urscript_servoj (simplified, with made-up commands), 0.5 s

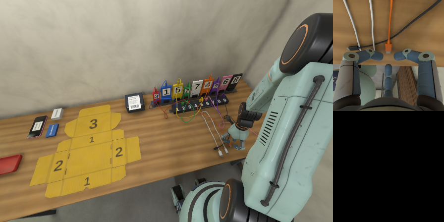R joints 38 31 129 -6 22 85, 213 -235 815, -20 -1 -98, -45 -89 10, 27, tips 0 -22 133, 19 11 133, -19 11 133. Torso joints 270. Base. Camera 42 193 1509, 56 -14 -81, -24 -97 0
servoj([0.6685, 0.5420, 2.2582, -0.1114, 0.3851, 1.4866])
rq_move(206)
set_thumb([0.000, -0.022, 0.133])
set_index([0.019, 0.011, 0.133])
set_middle([-0.019, 0.011, 0.133])
set_torso([0.270])
set_base([0.000, 0.000, 0.0000])

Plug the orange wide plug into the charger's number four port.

servoj([0.6412, 0.6495, 2.2083, -0.2117, 0.3800, 1.6099])
set_thumb([0.000, -0.021, 0.132])
set_index([0.018, 0.011, 0.133])
set_middle([-0.019, 0.010, 0.133])
